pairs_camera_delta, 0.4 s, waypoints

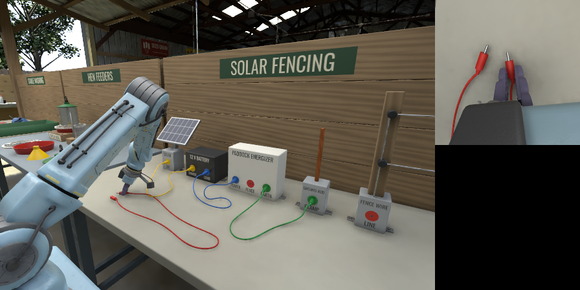R -387 194 895, -44 87 21, -4 -25 97, 11. Base. Camera 427, 0 -97 -25

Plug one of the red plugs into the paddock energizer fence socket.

position x=+26 y=-52 z=-18 rotation rx=+0.0 ry=+11.9 rz=+3.0 grip=-11 | base forward=+0 left=+0 turn_left=+0.0
